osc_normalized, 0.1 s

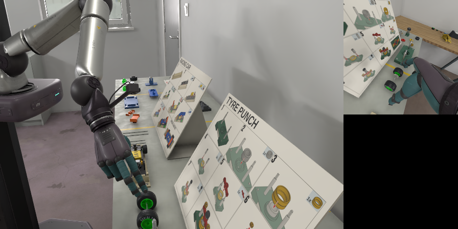R 565 -298 106, 34 15 -93, 40 -92 0, 96, tips 15 -12 123, 24 106 124, 6 106 125, -10 40 66, -22 39 59. Base. Camera 751 -864 482, -16 92 -35, 99 16 -3

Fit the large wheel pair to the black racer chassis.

[0.007, -0.011, -0.038, 0.005, 0.002, -0.019, -1.00, 0.000, 0.000, 0.000, 0.000, 0.000, 0.000, 0.000, 0.000, 0.000, 0.000, 0.000, 0.000, 0.000, 0.000, 0.000, 0.000, 0.000, 0.000]
